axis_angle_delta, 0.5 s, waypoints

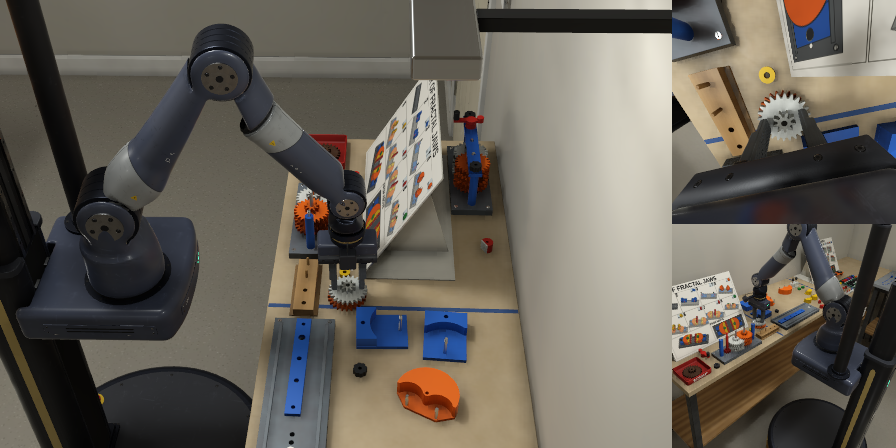R 482 30 842, 0 0 -100, 100 5 0, 42. Base. Camera 527 -1120 2022, -4 75 -67, 100 4 -2

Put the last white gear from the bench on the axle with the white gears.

position: 0.0 0.0 -0.1; rotation: -0.07 -0.59 -0.80 0.5; gripper: 2.4
base: 0.0 0.0 0.0
